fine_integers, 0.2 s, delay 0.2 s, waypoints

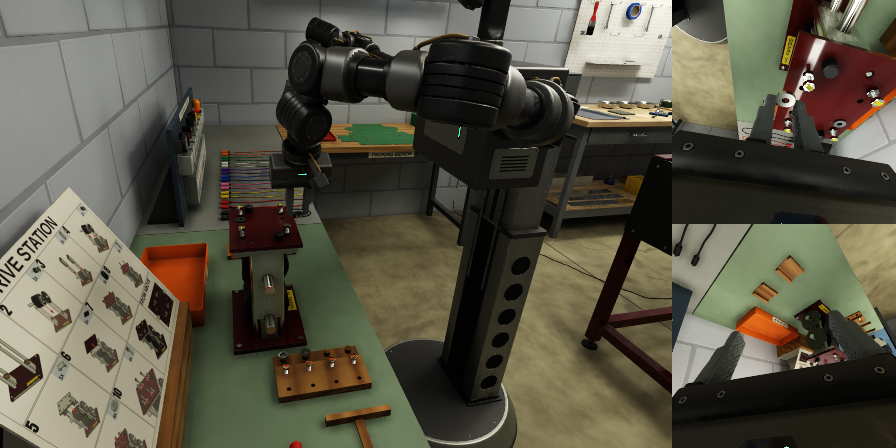R 454 -334 1122, 25 40 -88, -85 53 0, 100. L 541 191 1059, -1 -34 -94, 100 -1 -1, 21. Camera 667 950 1394, -24 -87 -43, -97 24 4
45428,-33357,112246,-12991,23581,3267,9963,54134,19133,105891,20452,20237,-3667,2077

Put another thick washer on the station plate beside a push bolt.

45424,-33408,112233,-12982,23585,3273,9963,56632,17896,105684,20489,20135,-3573,978
